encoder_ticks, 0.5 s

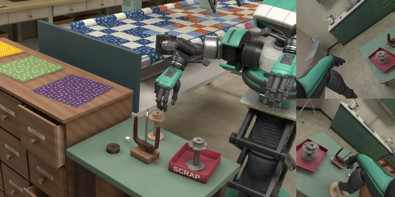R joints 95 67 -67 116 65 -82 50, 549 -254 170, 0 0 -100, 100 -6 0, 49, tips 14 15 124, 24 78 126, 6 79 125, -10 40 66, -21 40 59. L joints 123 41 -76 105 79 -96 62, 525 102 308, 0 0 -100, -100 0 0, 96, tips 15 12 123, 21 -106 124, 4 -106 125, -13 -107 122, -28 -104 102. Torso joints 171. Base. Camera 1645 346 780, -76 -48 -43, -55 83 6
3133,2809,1280,3363,2791,1117,2618,49,14,15,124,24,78,126,6,79,125,-10,40,66,-21,40,59,3446,2516,1186,3242,2944,954,2750,96,15,12,123,21,-106,124,4,-106,125,-13,-107,122,-28,-104,102,171,0,0,2048

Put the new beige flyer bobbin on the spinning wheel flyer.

3074,2941,1284,3402,2811,1208,2560,49,15,15,124,24,78,126,6,79,125,-10,40,66,-21,40,58,3447,2516,1186,3242,2943,954,2750,96,15,12,123,21,-106,124,4,-106,125,-13,-107,122,-28,-104,102,171,0,0,2048
